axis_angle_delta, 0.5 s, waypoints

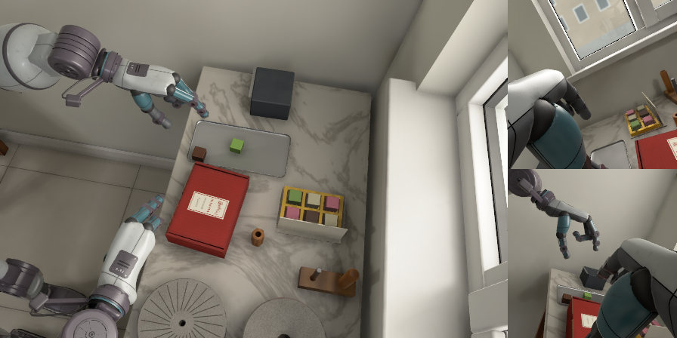R 508 239 984, -15 55 -82, 19 83 52, 85, tips 21 -14 152, 22 128 153, 9 55 93. L 487 501 1015, 52 1 -86, -83 -25 -50, 53, tips 21 -8 154, 21 -108 154, 9 -54 93. Base. Camera 766 41 1792, -10 45 -89, 95 31 5

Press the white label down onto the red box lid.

done
